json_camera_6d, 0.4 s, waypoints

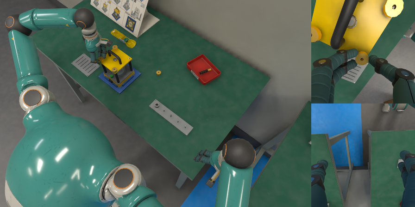R 202 223 739, 2 44 90, -76 -57 30, 126, tips 0 -75 146, 12 74 147, -12 74 147. L -256 -209 1030, 3 45 89, -27 86 -43, 19, tips 0 18 145, 12 -17 146, -12 -18 147. Base. Camera 968, -2 -46 -89
{"right": {"position": [0.202, 0.223, 0.739], "rotation": [-0.648, 0.689, -0.326, -0.761, -0.573, 0.303], "gripper": 0.126, "thumb": [0.000, -0.075, 0.146], "index": [0.012, 0.074, 0.147], "middle": [-0.012, 0.074, 0.147]}, "left": {"position": [-0.256, -0.209, 1.030], "rotation": [0.962, 0.231, -0.144, -0.271, 0.862, -0.428], "gripper": 0.019, "thumb": [0.000, 0.018, 0.145], "index": [0.012, -0.017, 0.146], "middle": [-0.012, -0.018, 0.147]}, "base": [0.000, 0.000, 0.000]}

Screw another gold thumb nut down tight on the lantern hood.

{"right": {"position": [0.202, 0.223, 0.739], "rotation": [-0.648, 0.689, -0.326, -0.761, -0.573, 0.303], "gripper": 0.126, "thumb": [0.000, -0.075, 0.146], "index": [0.012, 0.074, 0.147], "middle": [-0.012, 0.074, 0.147]}, "left": {"position": [-0.254, -0.209, 1.030], "rotation": [0.843, -0.487, 0.228, 0.538, 0.747, -0.391], "gripper": 0.023, "thumb": [0.000, 0.021, 0.145], "index": [0.012, -0.019, 0.146], "middle": [-0.012, -0.021, 0.147]}, "base": [0.000, 0.000, 0.000]}
